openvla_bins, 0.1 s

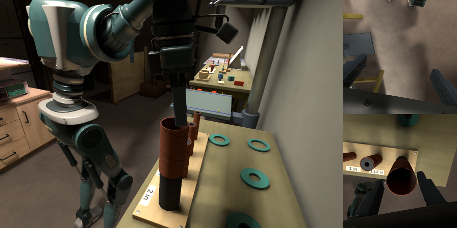R 15 -5 345, 8 90 42, 3 42 -91, 58. L -267 -314 1023, -6 90 43, -81 -29 52, 110. Base. Camera 408, 6 -90 -43

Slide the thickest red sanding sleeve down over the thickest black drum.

128 128 128 128 128 128 127 128 128 128 128 128 128 255 128 128 128
